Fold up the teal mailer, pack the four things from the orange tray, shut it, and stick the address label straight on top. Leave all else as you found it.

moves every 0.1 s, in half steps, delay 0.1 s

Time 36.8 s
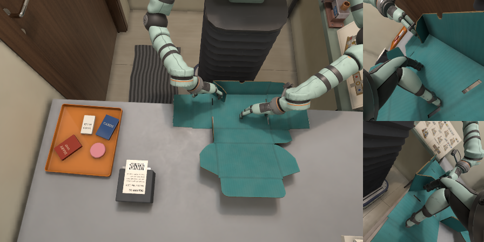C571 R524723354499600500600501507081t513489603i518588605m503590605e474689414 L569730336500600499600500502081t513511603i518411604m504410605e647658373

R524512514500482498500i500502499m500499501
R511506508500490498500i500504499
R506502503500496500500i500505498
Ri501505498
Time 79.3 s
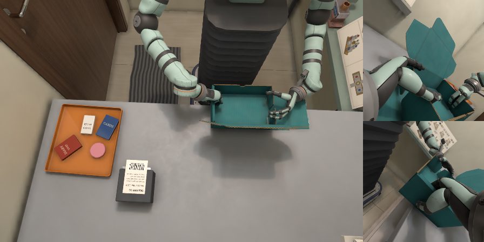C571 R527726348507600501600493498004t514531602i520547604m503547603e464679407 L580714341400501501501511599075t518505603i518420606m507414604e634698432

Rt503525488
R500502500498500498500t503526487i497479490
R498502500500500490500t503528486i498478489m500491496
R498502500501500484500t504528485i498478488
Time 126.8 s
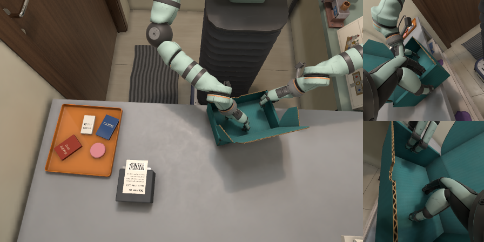C571 R550730327499600500586501448064t512501605i517578605m503578605e480674389 L581718345500600500597500524030t513482604i518440605m504439605e662638373

Re538538529
hold
hold
R492494509505500505500 Lt500498500i500501500m500501500
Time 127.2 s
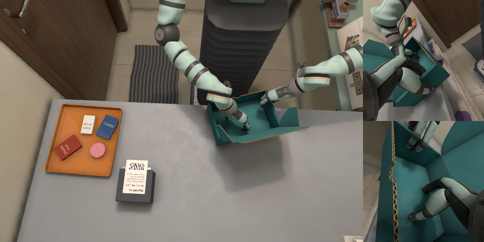C571 R550730327499600500586501448064t512501605i517578605m503578605e483679393 L581718345500600500597500524030t513482604i518440605m504439605e662638373

R496460513502500500500 Lt500495500i500505500m500505500
R496422522m501495501
R488402532m500506499 Lt500496500i500505500m500505500
R470406533502506502500m500508498 Lt500496500i500505500m500505500
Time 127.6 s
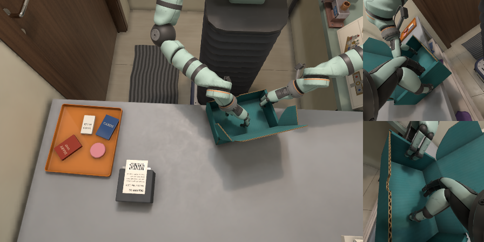C571 R549719331500600500585501448060t512501605i517578605m504569607e476677394 L581719344500600500597500524022t513478604i518444605m504443605e662638373

R449420528500512500500m500507498 Lt500496500i500505500m500505500
R424444517500518500500e439486526 Lt500496500i500505500m500505500
R403468510502524500500e437490538 Lt500496500i500505500m500505500
R393478506502528498500 Lt500496500i500505500m500505500
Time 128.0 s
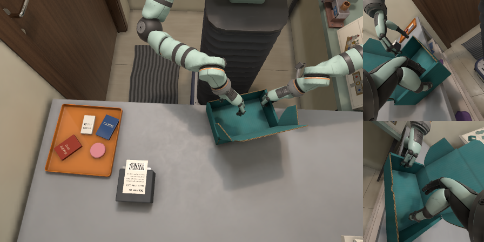C571 R536704336499600500579500439064t512501605i517578605m504577605e463674399 L581718344500600500597500524011t513473604i518450605m504449605e662638373

R393480508500528500500 Lt500496500i500506500m500505500
R394480512500528500500 Lt500499500i500501500m500501500
R398478515500530500500 L500496502500502500500t501485495i499509496m500504498
R399476519500532500500e448476556 L490496498500508500500t503471486i498518491m500508495
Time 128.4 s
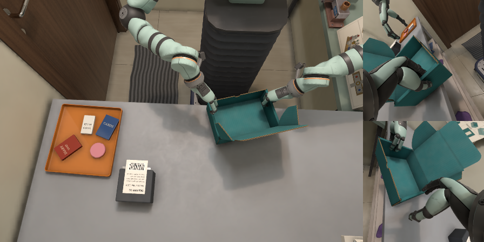C571 R512700337500600500564500423064t512501605i517578605m504578605e448669411 L581718344500600500597500524007t513473605i518453606m504452606e662638372

R401476523500532502500e451476559 L481498495500514500500t505463478i498524486m500512493
R400476525502534502500e453470559 L477498494500518500500
R402474528502536500500 L475498494500518500500t505465479i497525486m501513494
R402472528500534500500 L475496492500518500500
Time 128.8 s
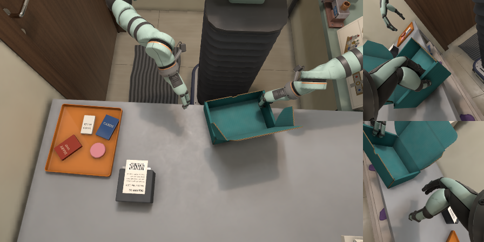C571 R490695342500600500542500409064t512501605i517578605m504578605e437662425 L577718343500600500599500513003t513469604i518453605m502454605e657638369

R402474528500534502500 L477498492500518500500i498526485
R403474530500536502500e472460558 L479498494498518500500
R403472530500536500500e478462557 L483498495498516500500
R402472530502536500500e481458553 L488498498500510500500
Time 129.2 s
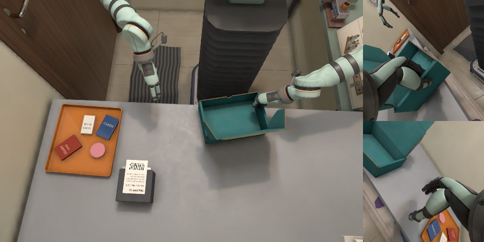C571 R468690349501600500516500401064t512501605i517578605m504578605e430652439 L571718341501600500600499500003t515469604i518453605m505455605e652641367

R402474528502536502500e486462548 L494496499500506500500
R404474528500536502500e490466547
R404472528500536502500e493470543 L502498502
R410474527502532502500e496478534
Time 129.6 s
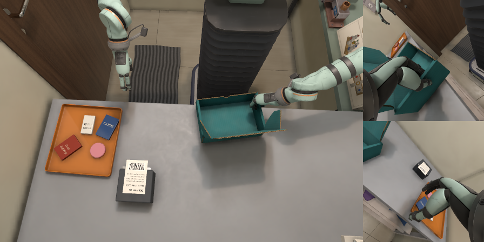C571 R446684354501600500489500401064t512501605i517578605m504578605e428644450 L570718340501600500600499496003t515469604i518453605m505455605e651642367

R423478525502528502500
R446486517500520502500 Lt502465479m500511494
R472492509500512502500
R491494505
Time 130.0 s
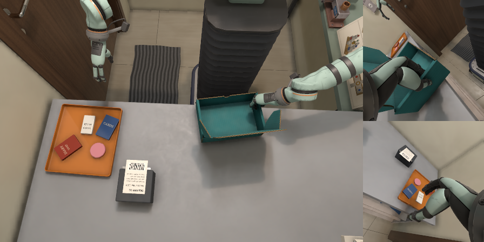C571 R431680359500600500471500404064t512501605i517578605m504578605e428642455 L570718340501600500600499496003t515470604i518453605m507455605e651642367

hold
hold
hold
hold
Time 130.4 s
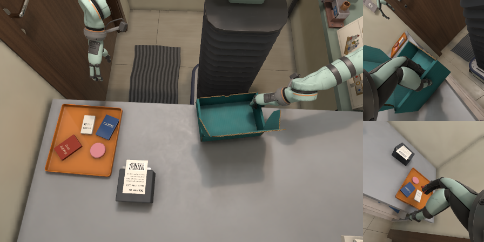C571 R430680359500600500470500405064t512501605i517578605m504578605e428642455 L570718340501600500600499496003t515470604i518454605m507455605e651642367

L504496503
R506496503 L505496505
L505496505
hold
hold
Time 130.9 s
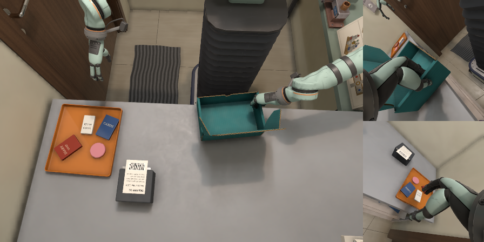C571 R431680359500600500470500405064t512501605i517578605m504578605e428641455 L571718341501600500600499496003t515470604i518454605m507455605e651642367

L502498502
Lt501465479i498525486m497511493 B503496500
B510487500
B518476499
B526466499
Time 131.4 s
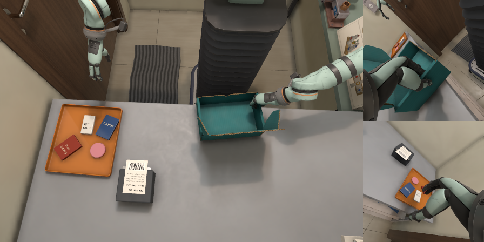C571 R429679357499600500470499405064t512501605i517578605m504578605e422641451 L568718339500600499600500496003t515470604i518454605m507454605e645642363

B532459499
B534455499
B533456499
R505494505500500500500 B530461499
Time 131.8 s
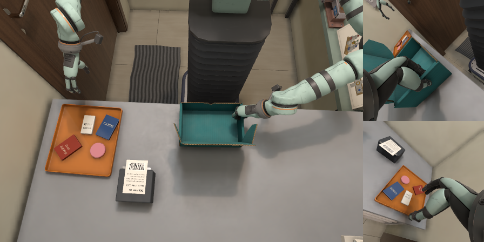C571 R410680345500600500470500405064t512501605i517578605m504578605e407642441 L550718327501600500600499495003t513470604i518454605m508454605e630642353

Li498524487m497513493 B524469499
B515480500
B506492500
hold
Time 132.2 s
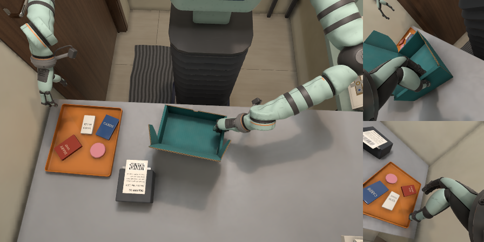C571 R394681335500600501469501405064t512501605i517578605m504578605e393641432 L534718316501600500600499495003t510470604i518455605m504453605e617641343

Lt508464479i498522487m501513493
hold
hold
Lm497515492
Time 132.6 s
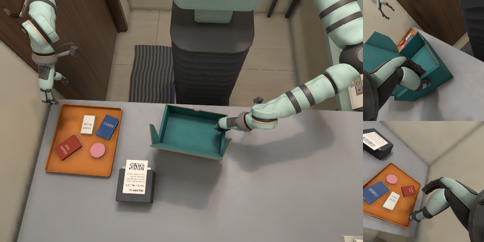C571 R397679337500600500469500405064t512501605i517578605m504578605e393641432 L536718317500600500600500495003t511470604i518455605m508453605e616642343

hold
hold
Lt509464478m501513493
Lm502512494
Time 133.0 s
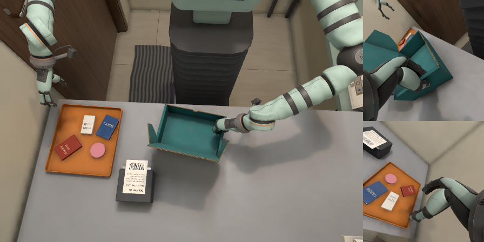C571 R395680336500600500469501405064t512501605i517578605m504578605e393641432 L534718317501600500600499495003t509470604i518456605m501453605e616642343

hold
R500502500e496490497 L500496500m504511494
R500512500e494484499 Le503502496
R502520502e494490499 Le507506495
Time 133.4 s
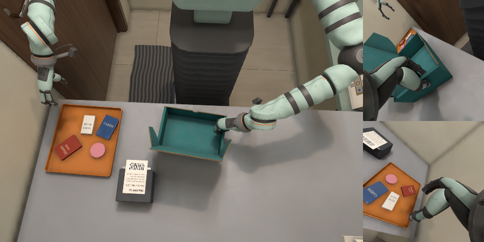C571 R395680336500600500469500405064t512501605i517578605m504578605e392640431 L535718317501600500600499495003t510470604i518455605m501453605e616642343

R502524502e494498499 L502494502t508464479m501513493e510508492
R504528503e496508497 Le510510492
R504530503e496514497 Le510510492
R502528502e499514496 L502496500m503512494e508510491
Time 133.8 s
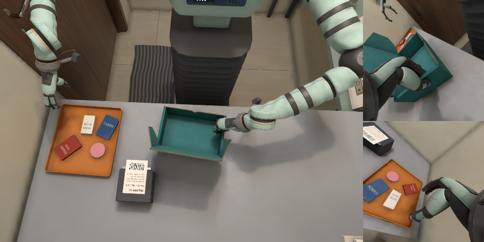C571 R395688336500600500469500405064t512501605i517578605m504578605e391641431 L535718317501600500600499495003t511470604i518455605m501453605e618644341

R502528502e499516496 Le507512493
R502520502e498510498 Le505508495
R502512502e498506498 L502498502e503508494
Re499498496
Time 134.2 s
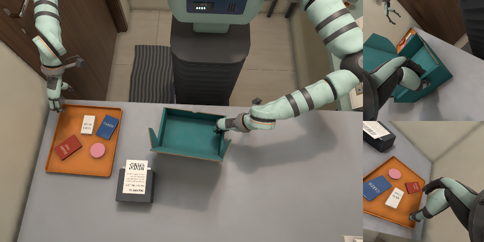C571 R395694336500600500469500405064t512501605i517578605m504578605e391643431 L535718317501600500600499495003t511470604i518455605m503453605e620646340

hold
hold
hold
hold
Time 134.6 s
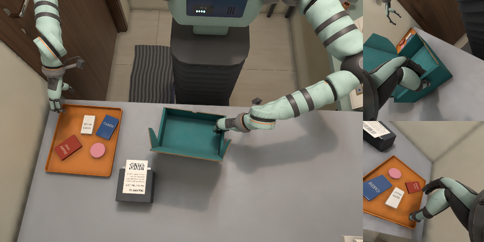C571 R395694336500600500469500405064t512501605i517578605m504578605e391643431 L535718317501600500600499495003t511470604i518455605m503453605e620646339

hold
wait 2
Lt509464479m502513493
hold
hold
